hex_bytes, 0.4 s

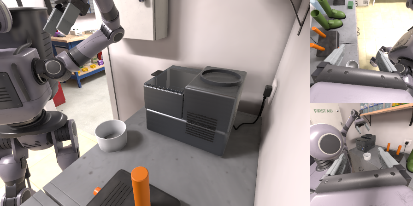R -711 40 411, 96 7 28, 29 -8 -95, 94. L -273 52 508, -40 73 -55, -73 10 67, 94. Camera 479, -1 50 86, 100 2 0

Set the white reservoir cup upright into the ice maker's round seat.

8008008008008008000007DA76C85C8737EE783000
